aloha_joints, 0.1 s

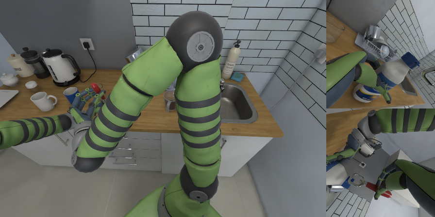R joints -33 18 16 140 -120 97 44, 500 -145 1139, 55 -83 14, 83 55 1, 18, tips 14 24 147, 22 56 144, 6 57 145. L joints -15 54 6 93 -101 -53 124, 544 -211 951, -65 -72 -24, -75 67 0, 67, tips 16 4 144, 23 -79 144, 6 -77 144. Torso joints 369. Camera 32 -54 1483, 51 -46 -73, -67 -74 0
[-0.268, 0.934, 0.100, 1.618, -1.760, -0.926, 2.166, 0.57, 0.016, 0.004, 0.144, 0.023, -0.079, 0.144, 0.006, -0.077, 0.144, -0.577, 0.316, 0.282, 2.449, -2.103, 1.688, 0.762, 0.15, 0.014, 0.024, 0.147, 0.022, 0.056, 0.144, 0.006, 0.057, 0.145, 0.369]

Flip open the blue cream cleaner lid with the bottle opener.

[-0.268, 0.934, 0.100, 1.617, -1.760, -0.926, 2.167, 0.49, 0.015, -0.001, 0.145, 0.023, -0.074, 0.144, 0.006, -0.072, 0.144, -0.577, 0.316, 0.282, 2.449, -2.103, 1.688, 0.762, 0.03, 0.015, 0.049, 0.145, 0.020, 0.041, 0.137, 0.005, 0.045, 0.139, 0.369]
